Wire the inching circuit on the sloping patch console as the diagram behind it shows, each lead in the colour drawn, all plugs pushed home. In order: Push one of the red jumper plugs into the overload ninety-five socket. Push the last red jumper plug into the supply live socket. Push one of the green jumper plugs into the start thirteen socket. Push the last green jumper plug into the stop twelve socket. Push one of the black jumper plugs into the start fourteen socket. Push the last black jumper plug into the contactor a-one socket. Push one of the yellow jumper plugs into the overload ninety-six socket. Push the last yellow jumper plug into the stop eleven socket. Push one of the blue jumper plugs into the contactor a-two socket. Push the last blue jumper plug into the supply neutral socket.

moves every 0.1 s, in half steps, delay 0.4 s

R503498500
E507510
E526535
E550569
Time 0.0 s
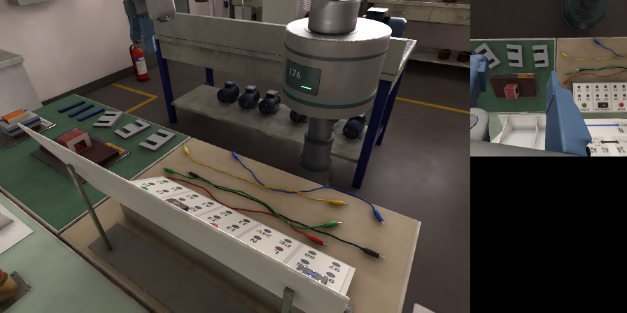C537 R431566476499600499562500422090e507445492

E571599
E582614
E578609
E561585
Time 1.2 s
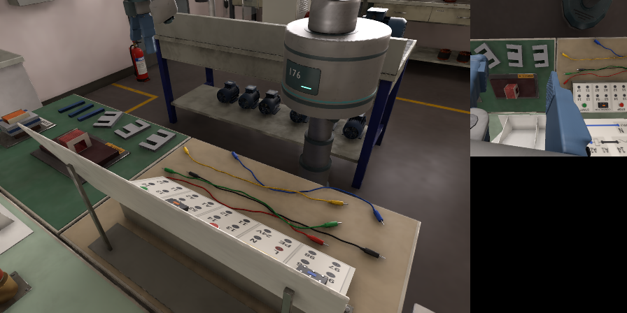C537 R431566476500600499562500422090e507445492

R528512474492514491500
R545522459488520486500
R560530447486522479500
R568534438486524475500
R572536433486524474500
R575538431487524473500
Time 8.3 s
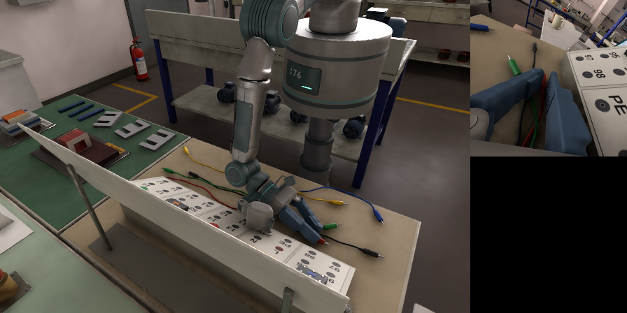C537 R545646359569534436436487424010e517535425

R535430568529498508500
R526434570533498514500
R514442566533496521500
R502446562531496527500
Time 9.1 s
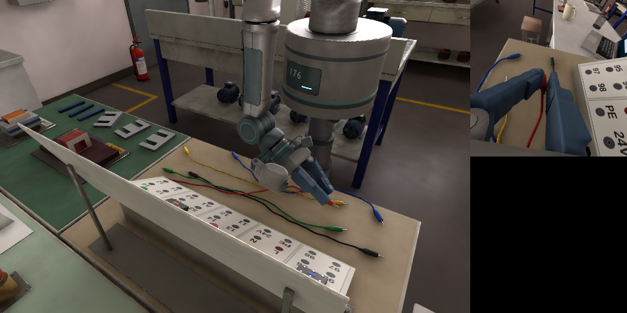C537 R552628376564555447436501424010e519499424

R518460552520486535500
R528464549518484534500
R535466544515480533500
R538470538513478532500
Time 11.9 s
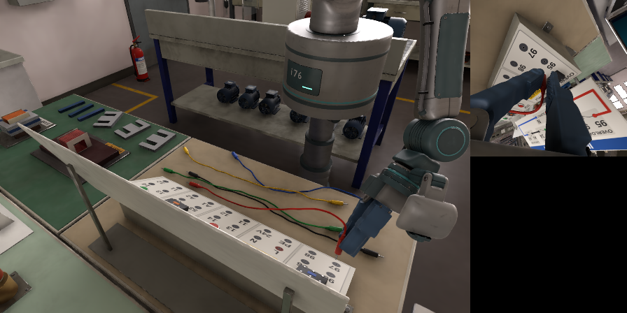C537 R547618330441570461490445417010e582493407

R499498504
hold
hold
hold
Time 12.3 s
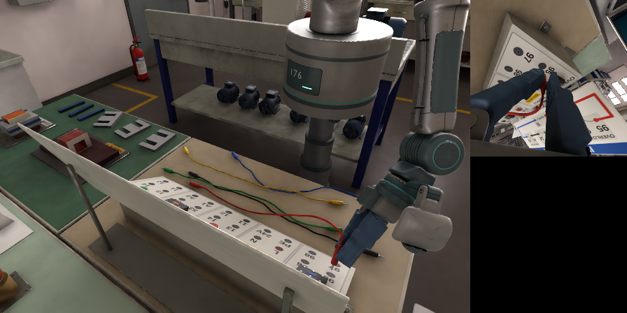C537 R546622329440568459491443418010e582497406

R503504503497502503500
R505510503495502505500
R502510501495500505500
R500506500
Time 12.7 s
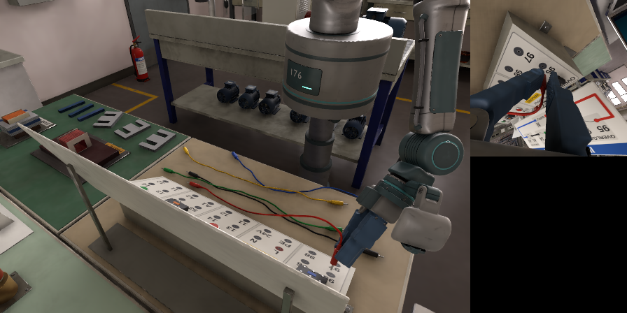C537 R546622329440569459491444418010e582497406

R496504501
R496504499
R498504499
R498504501
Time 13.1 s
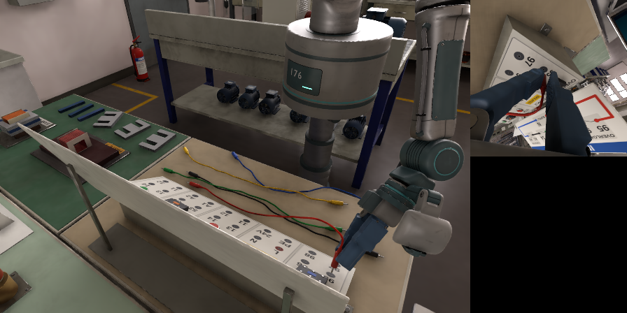C537 R546624329437566458492441420010e583501406

R498502501
hold
hold
hold
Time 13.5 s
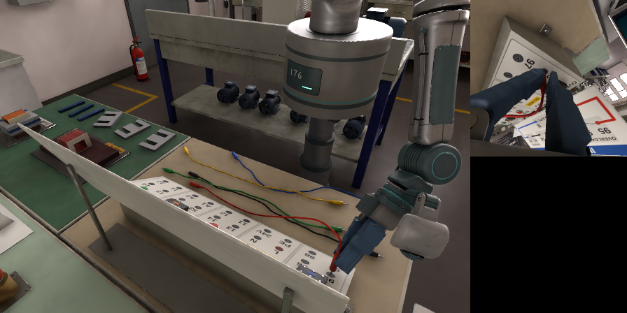C537 R546626328437566458492441420010e583502406

R498504501
R498508499
R495510497
R495510497
R495514497
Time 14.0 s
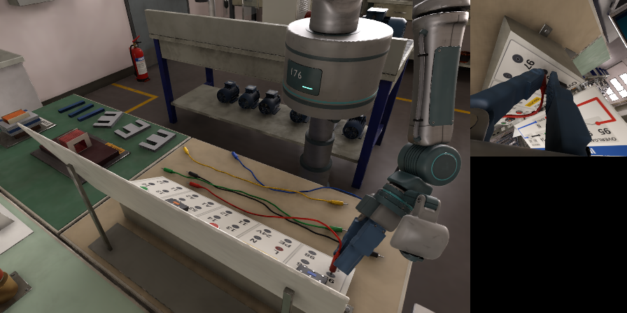C537 R545626328437566458492441420010e583503405

R493516496499498496500
R493514496
R493512498
hold
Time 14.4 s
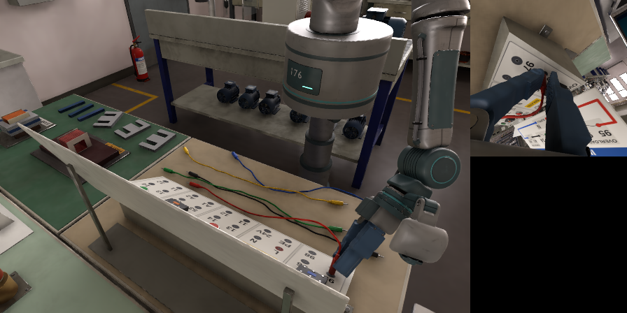C537 R545627327437565458492441420010e583505405

hold
R496508499
R496504501499500498500
R499502502500500500500
R499498504
R500496506
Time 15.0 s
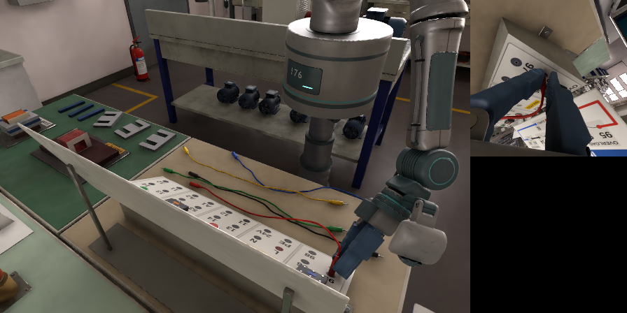C537 R545628327438566458492441420010e582506405

R500494506
hold
hold
hold
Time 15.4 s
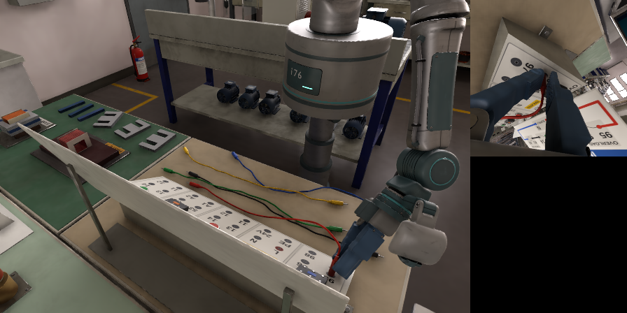C537 R545628327437566458492441420010e582505405

R499496504
R499496504500502500515
hold
R501498502
hold
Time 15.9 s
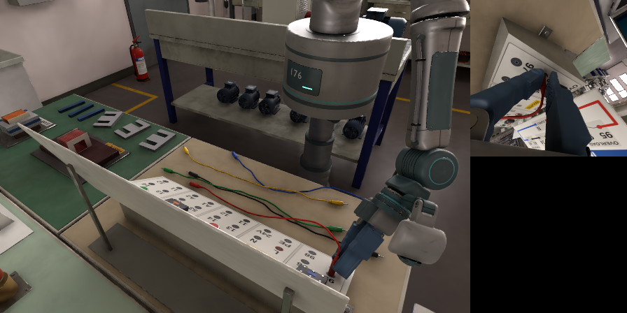C537 R545628327438566458492441420010e582505405

R503496505502498501500
R512482515504492501500
R523468525508486500500
R524462531513476501500
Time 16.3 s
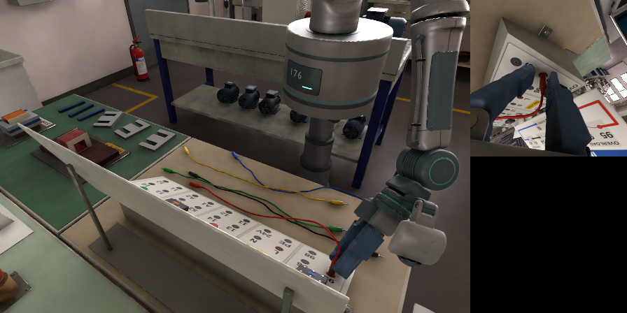C537 R545628327437566458492441420025e582505405

R516468531516470501500
R508476531518466501500
R504482530516468501500
R502488520510480500500
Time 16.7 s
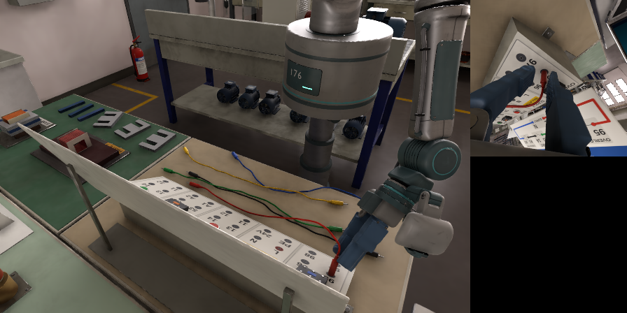C537 R548624330440567457498445417025e583500406

hold
hold
R500498504500500500500
hold
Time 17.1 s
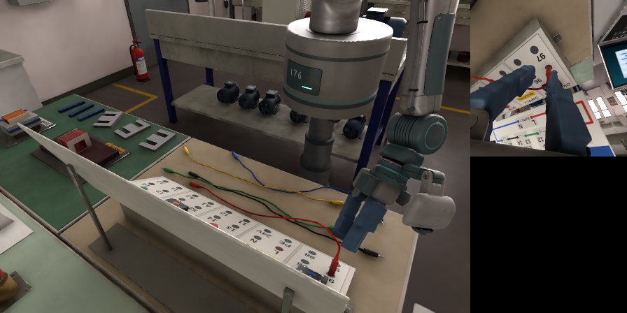C537 R550620335450572452519455413025e581489408

hold
R499492514508486499500
R497488528514472500500
R491484535516466498500
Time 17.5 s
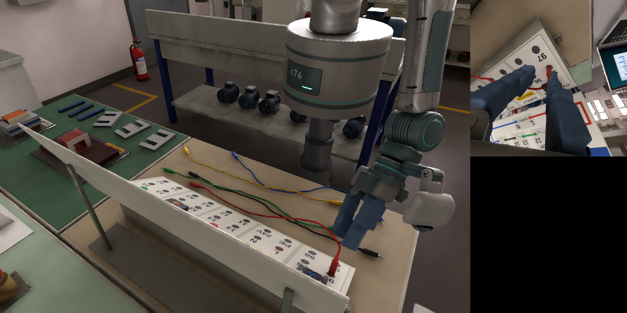C537 R550620336451573452520456413025e580487409

R490488537518464500500
R490490535519464499500
R488492536518466498500
R482492542520468496500
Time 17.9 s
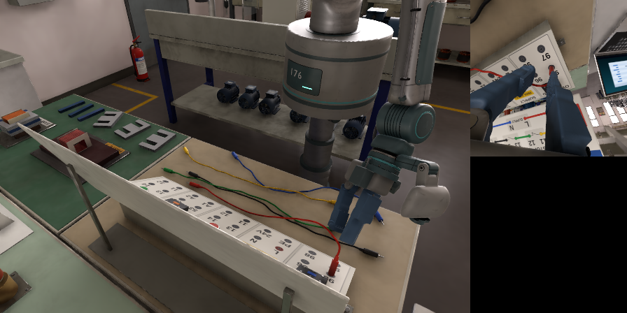C537 R549619339457576451531461413025e577484410

R475492550522468494500
R466494564524474489500
R456496574526482485500
R448498584529492480500
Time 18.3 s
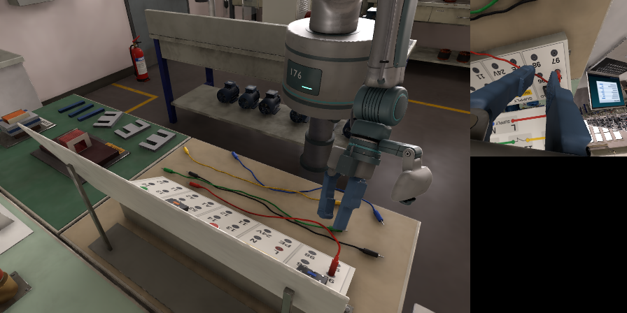C537 R547617346470583452553472420025e570477413

R441500587529500475500
R436502591528502471500
R432506592527498473495
R440508581524484481500
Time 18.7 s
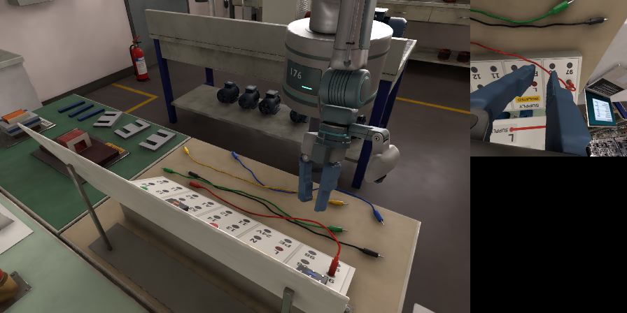C537 R539616359485592464564481426025e558470418

R452506564522472490500
R462504549520466497500
R468504541517466501500
R471504534515464503500
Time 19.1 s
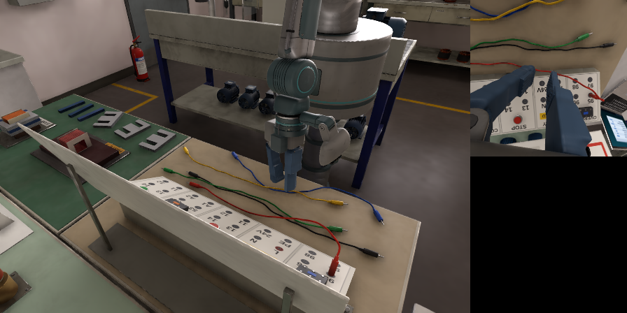C537 R525617377504598483563484424025e541468425

R471504531515464504500
R472504530517466503500
R473502529516466504500
R474502529516464505500
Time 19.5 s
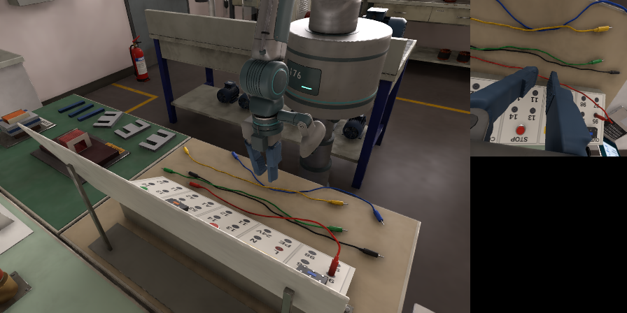C537 R516619387508600499582493443020e533471427

R473502529518464505500
R474504529519466506500
R475504527519468507500
R473504525518468508500
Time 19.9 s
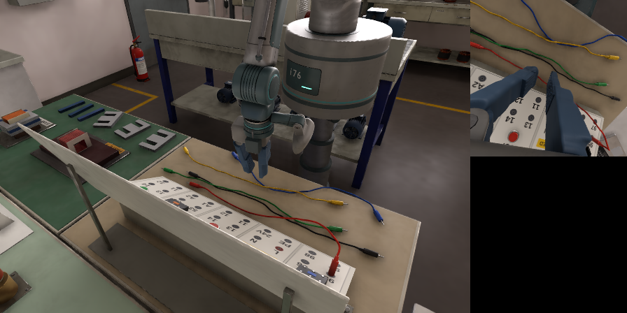C537 R511620392505599511592500462020e531473427

R473502526520466508500
R473502524521466507500
R474502525521468508500
R475504525522468509500
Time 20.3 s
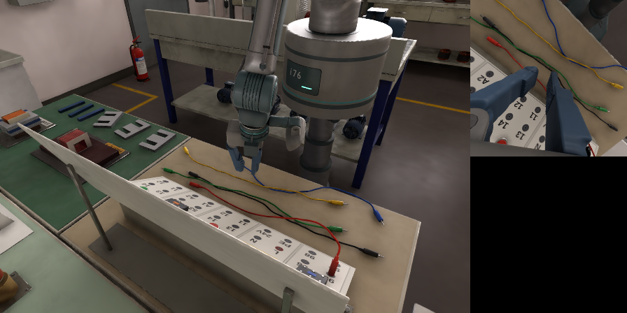C537 R505621398496597524599507487020e531477425

R474504522522468508500
R475504523524470509500
R474504522523470508500
R475502521523470509500
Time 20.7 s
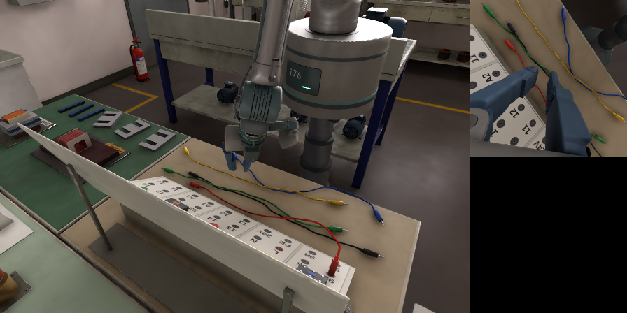C537 R499623403482591538598513516020e533482422

R474504519523470508500
R475504519522470510500
R476506518524470509500
R475504517525470509500
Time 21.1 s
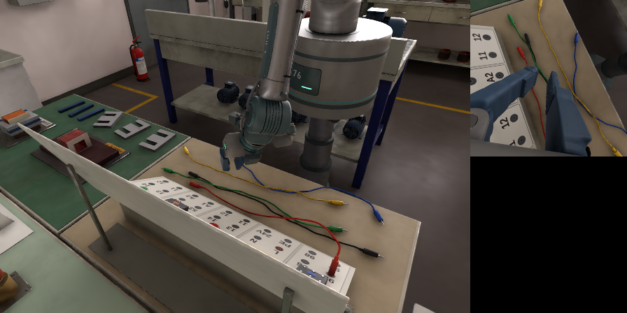C537 R494624407470583546592513537020e534486419

R474506515524470510500
R474506516524470510500
R476506513524470510500
R476506513525472510500
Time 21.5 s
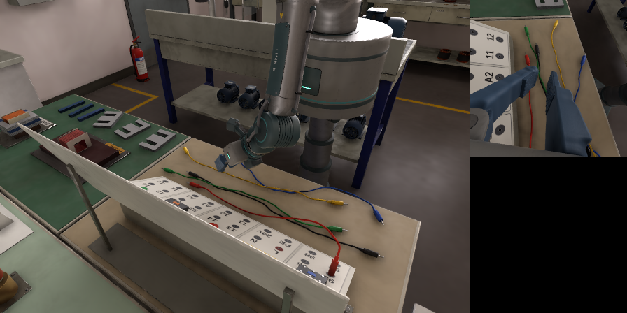C537 R488626410452571552579510560020e536495416

R477508511525472511500
R474512510525470510500
R474514508524470511500
R474518503524470513500
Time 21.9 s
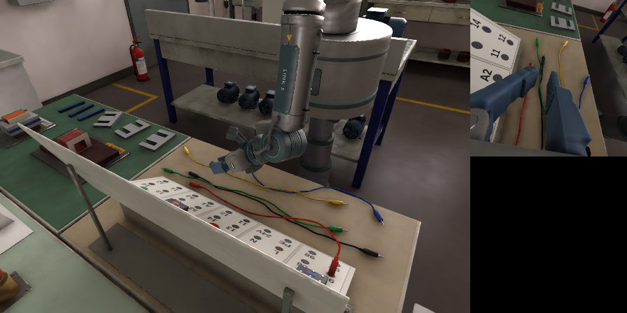C537 R483627412438560551566503575020e537500414

R474522500523472512500
R475526494517478512500
R479526491511484509500
R486520490503490505500
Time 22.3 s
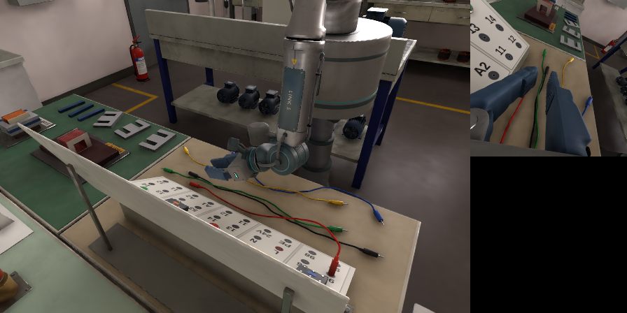C537 R477630414424545546549493587020e538510412

R493512495
R497504499498498501500
hold
hold
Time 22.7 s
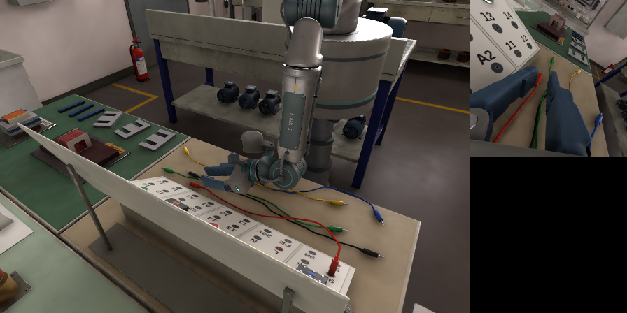C537 R472636412415534540537485592020e538522412

hold
hold
R488502509
R475506514498498501500
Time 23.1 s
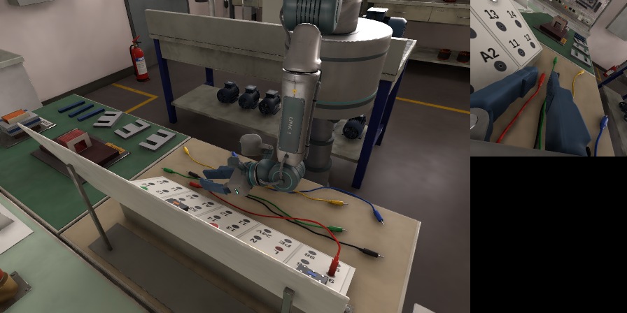C537 R472637411414534538535486592020e538525412

R466510518
R467514519498498501500
R472520515498496501500
R477526513496496501500
R486522508
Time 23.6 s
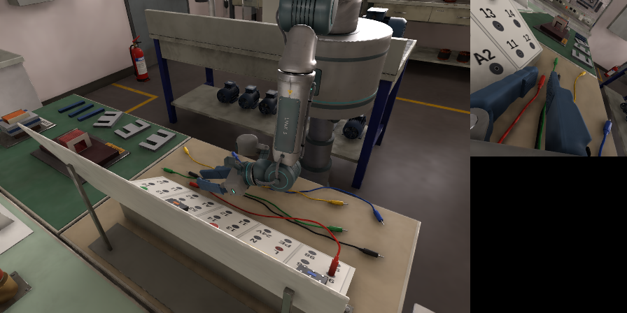C537 R468639413414534537535487593020e536525413

R494518507
R499512503
R501508502
R501506504
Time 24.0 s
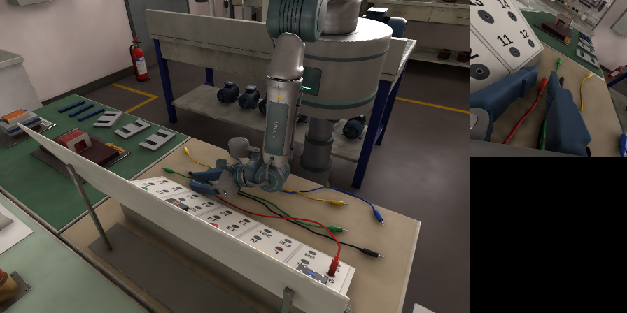C537 R462644415413534535533488594020e531530416

R501506504
hold
hold
R501506504501498497480
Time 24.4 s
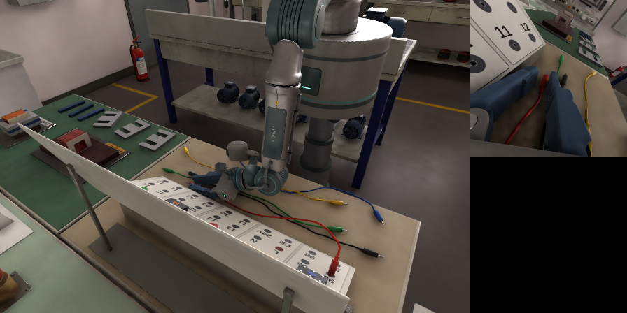C537 R462646415413534535533489594020e531533417

hold
hold
R502504508
hold
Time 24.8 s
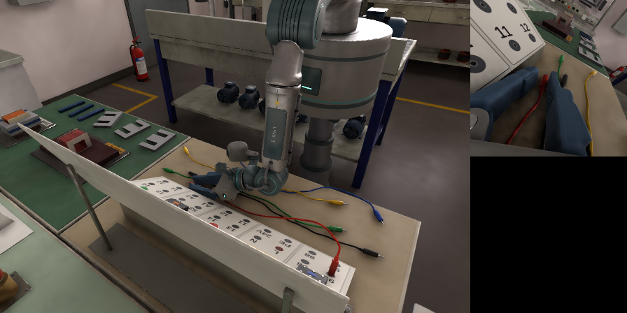C537 R462646415412534535533490594019e531534417

hold
hold
R502502506
hold
